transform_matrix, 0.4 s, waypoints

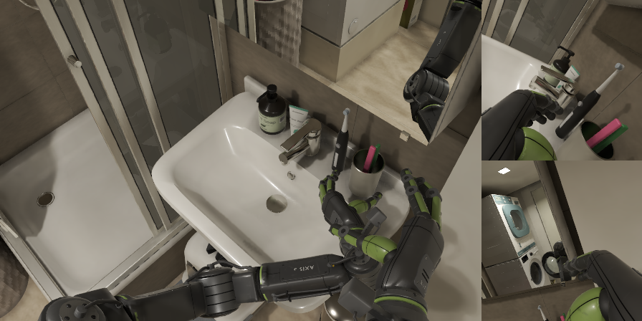R 448 6 1320, 39 82 -41, 91 -26 34, 96, tips 15 -12 123, 21 106 124, 4 106 125, -13 107 122, -28 104 102. L 655 139 991, 92 17 -35, 18 -98 0, 87, tips 15 4 125, 21 -98 125, 4 -98 125, -12 -99 122, -28 -98 105. Camera 133 -117 1853, 37 46 -81, 71 -70 -7
right matrix: -0.171 0.905 0.389 0.448 0.505 -0.259 0.823 0.006 0.846 0.337 -0.413 1.320; gripper: 0.096; thumb: 0.015 -0.012 0.123; index: 0.021 0.106 0.124; middle: 0.004 0.106 0.125; ring: -0.013 0.107 0.122; little: -0.028 0.104 0.102
left matrix: 0.342 0.181 0.922 0.655 0.065 -0.984 0.169 0.139 0.937 0.002 -0.348 0.991; gripper: 0.087; thumb: 0.015 0.004 0.125; index: 0.021 -0.098 0.125; middle: 0.004 -0.098 0.125; ring: -0.012 -0.099 0.122; little: -0.028 -0.098 0.105

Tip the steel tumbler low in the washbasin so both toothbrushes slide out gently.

right matrix: -0.171 0.905 0.390 0.448 0.506 -0.259 0.823 0.006 0.846 0.338 -0.413 1.320
left matrix: 0.348 0.180 0.920 0.662 0.066 -0.984 0.167 0.140 0.935 0.003 -0.354 0.977; thumb: 0.015 0.004 0.124; middle: 0.004 -0.099 0.125; ring: -0.013 -0.099 0.122
